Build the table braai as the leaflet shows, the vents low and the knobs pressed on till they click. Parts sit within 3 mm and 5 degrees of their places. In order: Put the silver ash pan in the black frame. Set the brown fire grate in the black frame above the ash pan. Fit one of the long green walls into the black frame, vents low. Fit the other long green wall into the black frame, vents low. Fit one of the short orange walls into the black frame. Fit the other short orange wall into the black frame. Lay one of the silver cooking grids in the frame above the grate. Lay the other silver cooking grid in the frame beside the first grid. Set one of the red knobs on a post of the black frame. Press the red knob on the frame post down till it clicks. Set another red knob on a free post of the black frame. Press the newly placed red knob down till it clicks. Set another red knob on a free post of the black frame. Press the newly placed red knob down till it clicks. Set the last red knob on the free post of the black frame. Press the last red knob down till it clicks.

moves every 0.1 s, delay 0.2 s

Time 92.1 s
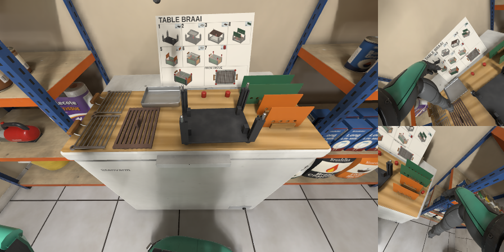C547 R607530313499600500516500599096t515488623i521606624m504606625r487607622l472604602e623512213 L486505364500600501484501401096t515512623i521394624m504394625r487393622l472396602e420501302 E509538

hold
B500495505
B501484517
B503470532
B505461541
B505461541
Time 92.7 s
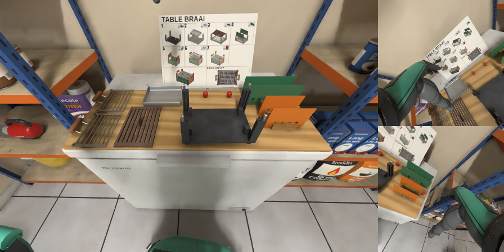C547 R607530313500600500516500599096t515488623i521606624m504606625r487607622l472604602e623512211 L486505364501600501484501401096t515512623i521394624m504394625r487393622l472396602e421501303 E509538

B503470531
B501485516
hold
hold
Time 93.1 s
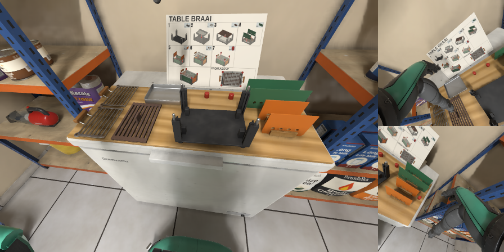C547 R606531313499600500516501599096t515488623i521606624m504606625r487607622l472604602e620512212 L486505364500600501484501401096t515512623i521394624m504394625r487393622l472396602e417501302 E509538

hold
hold
hold
hold
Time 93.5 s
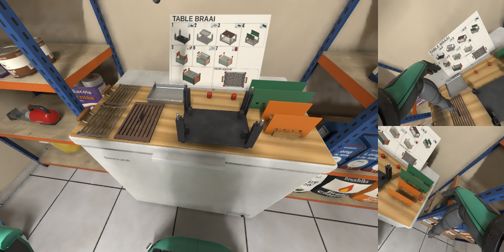C547 R607530313500600500516500599096t515488623i521606624m504606625r487607622l472604602e624512213 L486505364501600501484501401096t515512623i521394624m504394625r487393622l472396602e420501301 E509538

hold
hold
hold
hold
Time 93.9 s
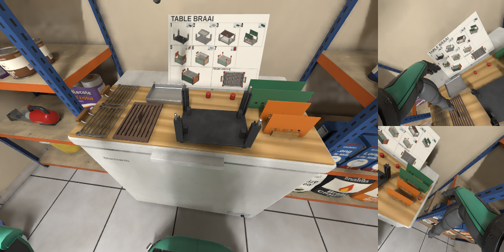C547 R607530313499600500516500599096t515488623i521606624m504606625r487607622l472604602e623512213 L486505364500600501484501401096t515512623i521394624m504394625r487393622l472396602e420501302 E509538

E495497
E487493
E485491
hold
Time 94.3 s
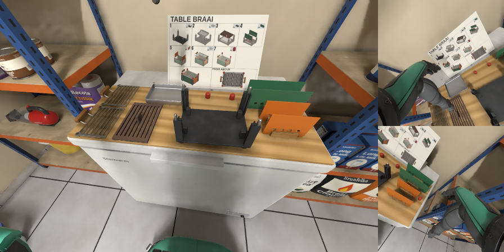C547 R606530314499600500515500599096t515488623i521606624m504606625r487607622l472604602e623512214 L485505363500600501485501401096t515512623i521394624m504394625r487393622l472396602e419501301 E508537

hold
hold
hold
hold
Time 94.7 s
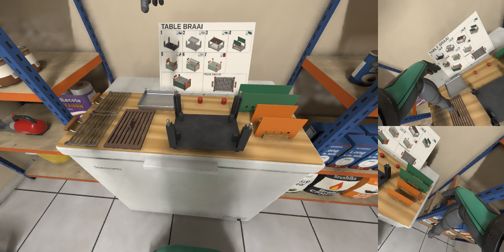C545 R602531319499600500510500599096t515488623i521606624m504606625r487607622l472604602e624513219 L479505362500600501489501401096t515512623i521394624m504394625r487393622l472396602e416502297 E505536

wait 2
Lt500501500i500499500
Lt500506498i500493497m500496498r500499499
Lt500514493i500484491m500489494r500492496l500496497
Lt502520487i500479485m500481487r500484490l499489492
Lt502518486i500483487m500481486r500482488l499485488
Lt499510491i500489490r500488491l498485486
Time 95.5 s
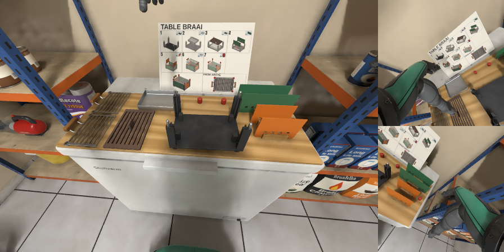C545 R602531319499600500510500599096t515488623i521606624m504606625r487607622l472604602e624513219 L479505362500600501489501401096t515521619i521385620m504387621r487388619l472394601e416502297 E505536

Li500495494m500494494r500493494
Lt499501498r500494495
Lt500501498m500499499r500496496l499497496
hold
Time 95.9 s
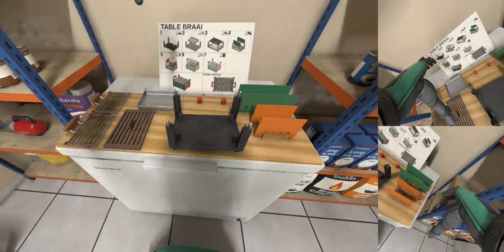C545 R602531319499600500510500599096t515488623i521606624m504606625r487607622l472604602e624513219 L479505362500600501489501401096t515535608i521371608m504371609r487373608l471380590e416502297 E505536

Ri501500500r500494501l500499500 Ll499497496
Ri502500500m501500500r500467498l502482507
Rm502500500r502438474l505451500 Ll499497496
Ri502500500m502500500r502445453l507438474
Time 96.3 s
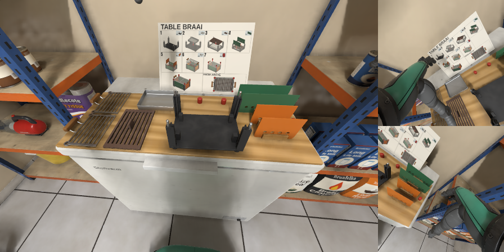C545 R602531319499600500510500599096t515488623i522605624m504606625r487603622l472603603e624513219 L479505362500600501489501401096t515536606i521371607m504370608r487369604l471380589e416502297 E505536

Rr503470452l505457455 Ll499497496
Rl503484459
Rl500499480 Ll499497496
hold
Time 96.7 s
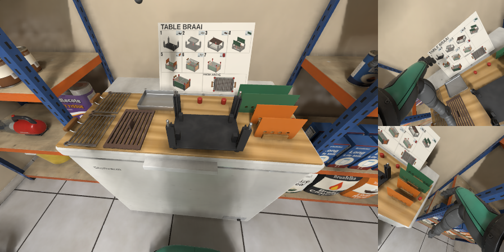C545 R602531319499600500510500599096t515488623i524605624m506606625r490540574l478538572e624513219 L479505362500600501489501401096t515536606i521371607m504370608r487369604l470379588e416502297 E505536

Rt500505501i500492501m500495500r500501496l500501498 L499503501t500496505i500504504m500504504r500504504l500499499
Rt500510501i500486501m500489500 L498509503t500491507m500503502
Rt500512501i500486500m500488500 L496519506t500499501i500500501m500501501r500501501
Rt500513500i500489500m500488500 L493532511t500496502i500503501m500502501r500501501
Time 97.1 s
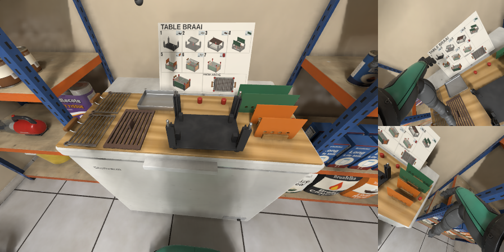C545 R602531319499600500510500599096t515491624i524600625m506603625r490540568l478539560e624513219 L479506363500600501489501401096t515534608i521373609m504372610r487371606l470378588e416502297 E505536

Rt500512500i500488500m500488500 L491543515t500480510i500512506m500508503
Rt500513500i500487500m500488500 L490549517t500499501i500501501m500501500
Rt500513500i500488500m500488500 L490552517t500489506i500506504m500503502e486523499
Rt500512500i500495500m500488500 L490553517t500512494i500494497m500497500e488521499
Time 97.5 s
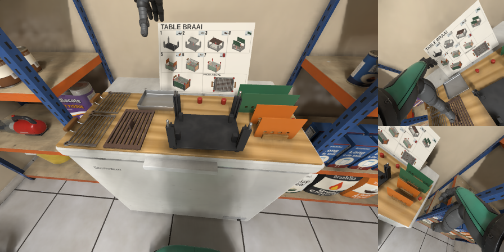C545 R602531319499600500510500599064t515507624i524583625m506587625r490541566l478539560e624513219 L476521368500600501489501401096t515522616i521380613m504377612r487373608l470378587e412509297 E505536

Rt500509500i500495500m500495500 L490552517e490522499
Rt500502500m500495500 L490553518e493522500
R500498500t500502500m500497500 L490551518500500500500e496518500
Rt501509498i499495499m500493498r500500499l501500499 L489553517t500501499
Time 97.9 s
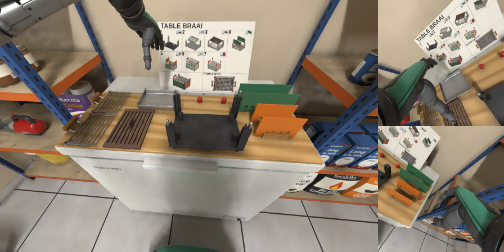C546 R602531318499600500510500599040t515520624i524574625m506576625r490541566l478539560e624513219 L472543375500600501489501401096t515530612i521375611m504375612r487373608l470378587e407519297 E505536

Rt500501500i499500500m500499500l501500500 L490551517
Rt500499500i500501500 L491550516
L492544514
L494535510
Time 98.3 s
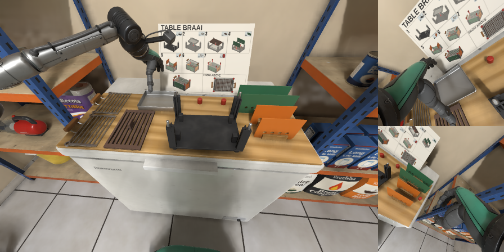C545 R602531319499600500510500599032t516524624i523571625m506571625r490541566l479539560e624513219 L468566383500600500489500401096t515532610i521375611m504375612r487373608l470378587e406528298 E505536

L497524505
L498513502
L500506500500500500500
hold
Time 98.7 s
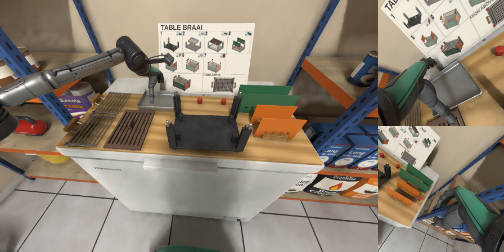C545 R602531319499600500510500599036t515521624i524572625m506573625r490541566l479539560e624513219 L466580387500600500489500401096t515532610i521375611m504375612r487373608l470378587e406534298 E505536

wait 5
L500499500
hold
L500499499
hold
hold
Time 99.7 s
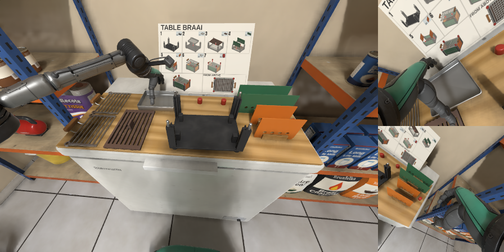C545 R602531319499600500510500599036t515521624i524572625m506573625r490541566l479539560e624513219 L466581387500600500489500401096t515532610i521375611m504375612r487373608l470378587e407535298 E505536

L499503501
L499507502e501499501
L499513502500499500500
L499517502
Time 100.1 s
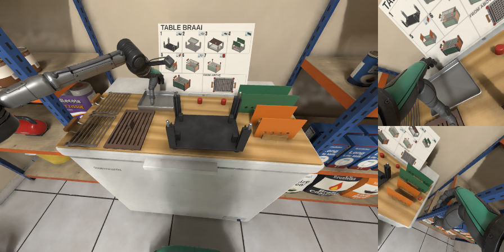C545 R602531319499600500510500599036t515521624i524572625m506573625r490541566l479539560e624513219 L465581387500600500489500401096t515532610i521375611m504375612r487373608l470378587e406535298 E505536

L499515501
L499510500
hold
L500501500
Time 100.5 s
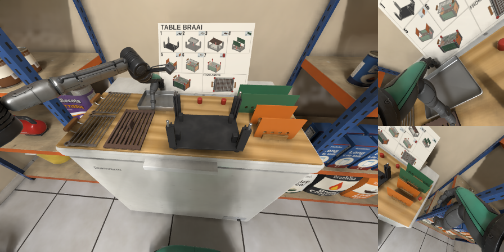C545 R602531319499600500510500599036t515521624i524572625m506573625r490541566l479539560e624513219 L465587388500600500490500400096t515532610i521375611m504375612r487373608l470378587e407537298 E505536

hold
hold
L500500500t500498502i500502502m500502502r500503502l501502503
L500501500t500495504i500504504m500505504r500506504l501505505
Li500505504
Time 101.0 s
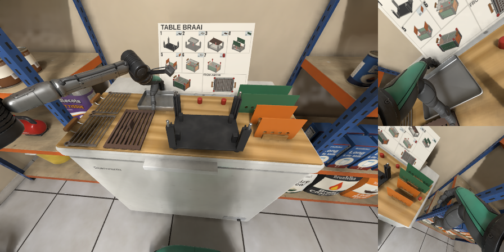C545 R602531319499600500510500599036t515521624i524572625m506573625r490541566l479539560e624513219 L465589388500600500490500400096t515532611i521375611m504375612r487373608l470378587e407537298 E505536

L500500499t500496502i500506504m500505504r500505504l501503503
Lt500498501i500506504m500505504r500504503l501503503
Li500505504m500505504r500504503l500503503
Lt500499501i500505503m500505503r500505503l500504504
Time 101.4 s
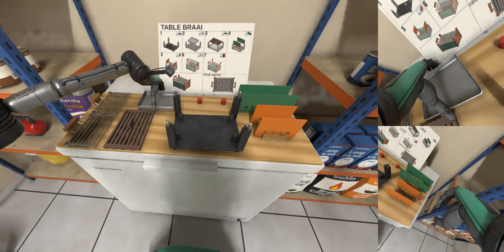C545 R602531319499600500510500599036t515521624i524572625m506573625r490541566l479539560e624513219 L465589388500600500490500400096t515527614i521381616m504380617r487380613l472383592e407537298 E505536

Lt500497502i500506504m500506504r500504503l500505504
Lt500496502i500506503m500506503r500504503l500505504
Lt500495503i500501500m500505503r500504503l500505504
Lt500499501i500503501m500501500r500506503l500505504
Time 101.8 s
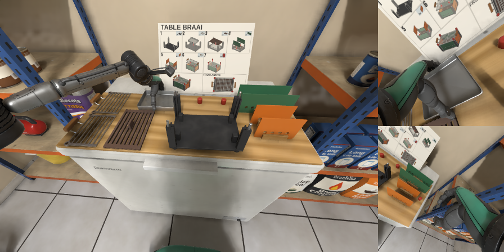C545 R602531319499600500510500599036t515521624i524572625m506573625r490541566l479539560e624513219 L465589388500600500490500400096t515525616i521386620m504387622r488385617l472389598e407537298 E505536

Lt500489504i500509503m500504500r500507503
L500501500t500476507i500516506m500508501r500504501
Lt500466508i500520506m500511502r500504501
Lt499468507r500505501
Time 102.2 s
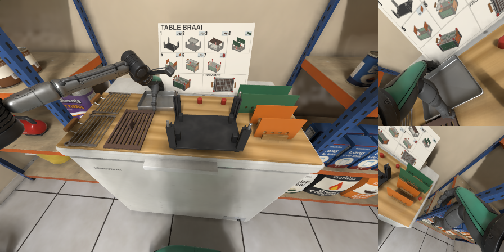C545 R602531319499600500510500599036t515521624i524572625m506573625r490541566l479539560e624513219 L465589388500600500490500400096t516522618i521388620m504389623r488389620l472395602e407537298 E505536

hold
L500502500500500500500i500521506m500512502
Lt499470506
L500501500
